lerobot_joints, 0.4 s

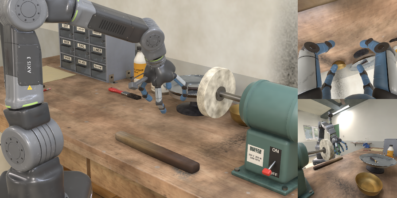R joints -145 10 -112 114 -150 -47 122, 362 341 142, 21 42 -88, 17 87 46, 89, tips 0 -53 147, 53 0 146, 0 53 147, -53 0 147. Camera 322 -1141 632, -1 95 -32, 100 1 0
{"j1.pos": -145.4, "j2.pos": 9.6, "j3.pos": -111.5, "j4.pos": 114.4, "j5.pos": -149.8, "j6.pos": -47.2, "j7.pos": 122.0, "grip.pos": 59, "thumb_x.pos": 0.0, "thumb_y.pos": -52.7, "thumb_z.pos": 146.7, "index_x.pos": 52.8, "index_y.pos": 0.0, "index_z.pos": 146.3, "middle_x.pos": 0.2, "middle_y.pos": 52.5, "middle_z.pos": 146.8, "ring_x.pos": -52.6, "ring_y.pos": -0.3, "ring_z.pos": 146.6}

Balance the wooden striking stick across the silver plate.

{"j1.pos": -145.0, "j2.pos": 17.9, "j3.pos": -121.0, "j4.pos": 122.2, "j5.pos": -139.6, "j6.pos": -52.3, "j7.pos": 102.7, "grip.pos": 60, "thumb_x.pos": 0.0, "thumb_y.pos": -52.7, "thumb_z.pos": 146.7, "index_x.pos": 52.4, "index_y.pos": 0.0, "index_z.pos": 146.2, "middle_x.pos": 0.2, "middle_y.pos": 52.6, "middle_z.pos": 146.8, "ring_x.pos": -52.6, "ring_y.pos": -0.3, "ring_z.pos": 146.6}
